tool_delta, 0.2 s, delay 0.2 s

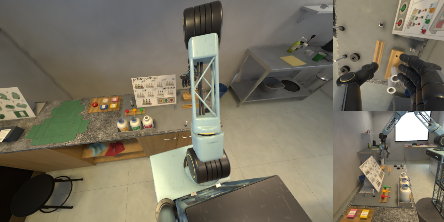R 204 715 780, 0 100 -1, -31 1 95, 54, tips 0 -40 176, 30 37 178, 0 37 178, -30 37 178. Base. Camera 940, 0 81 58, 100 0 0

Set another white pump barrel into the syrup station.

R419531509500499500501t500501500i500500500m500500500r500500500 B500500500
